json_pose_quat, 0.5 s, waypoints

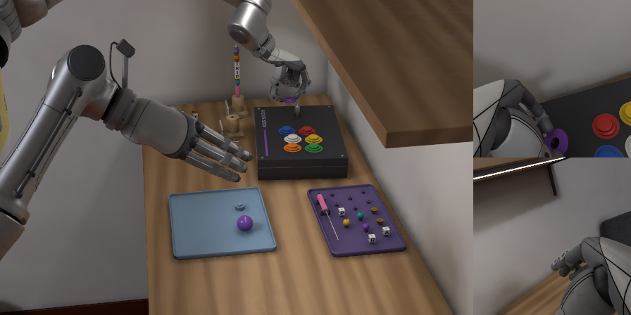R 534 -350 1123, 60 45 -66, 61 -79 2, 104, tips 9 -10 133, 25 112 135, 7 113 135, -11 113 131. L 754 360 883, -1 -1 -100, -93 -36 1, 16, tips 16 -29 122, 18 -73 123, 7 -49 68, -11 -46 60. Base. Camera 487 -1433 1680, 6 88 -47, 100 -9 -2
{"right": {"position": [0.534, -0.350, 1.123], "rotation": [0.126, -0.861, -0.298, -0.393], "gripper": 0.104, "thumb": [0.009, -0.010, 0.133], "index": [0.025, 0.112, 0.135], "middle": [0.007, 0.113, 0.135], "ring": [-0.011, 0.113, 0.131]}, "left": {"position": [0.754, 0.360, 0.883], "rotation": [0.005, 0.825, -0.566, 0.000], "gripper": 0.016, "thumb": [0.016, -0.029, 0.122], "index": [0.018, -0.073, 0.123], "middle": [0.007, -0.049, 0.068], "ring": [-0.011, -0.046, 0.060]}, "base": [0.000, 0.000, 0.000]}

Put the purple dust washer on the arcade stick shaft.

{"left": {"position": [0.781, 0.395, 0.869], "rotation": [0.003, 0.833, -0.554, 0.003], "gripper": 0.001, "thumb": [0.016, -0.034, 0.121], "index": [0.018, -0.068, 0.122], "middle": [0.007, -0.048, 0.068], "ring": [-0.011, -0.046, 0.061]}, "base": [0.000, 0.000, -0.001]}
